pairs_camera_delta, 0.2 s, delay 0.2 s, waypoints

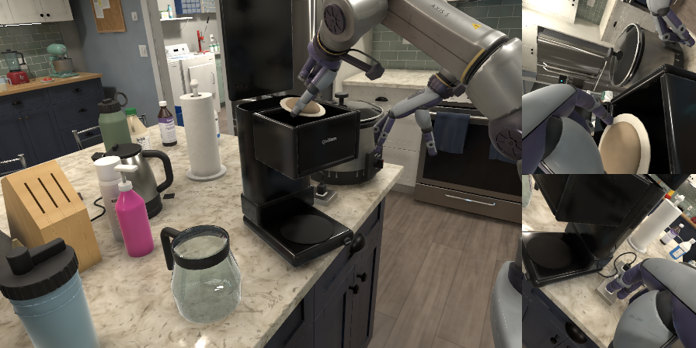R 354 -64 879, 7 91 40, -90 -11 42, 106, tips 16 -12 136, 28 115 137, 6 116 138, -18 116 134. L 90 -155 757, -46 64 61, -34 51 -79, 48, tips 16 -2 137, 27 -101 138, 5 -32 78, -11 -28 70. Camera 535, -6 -91 -41

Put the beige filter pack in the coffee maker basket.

R: position x=+0 y=+1 z=+0 rotation rx=-0.3 ry=+0.3 rz=+0.4 thumb thumb_x=+0 thumb_y=+0 thumb_z=+0 middle middle_x=+0 middle_y=-1 middle_z=+1 | L: position x=+4 y=+54 z=+25 rotation rx=-3.4 ry=+3.0 rz=-3.6 grip=-15 thumb thumb_x=+1 thumb_y=-12 thumb_z=+1 index index_x=-1 index_y=+11 index_z=+1 middle middle_x=+0 middle_y=+0 middle_z=+1 ring ring_x=+0 ring_y=+0 ring_z=+1
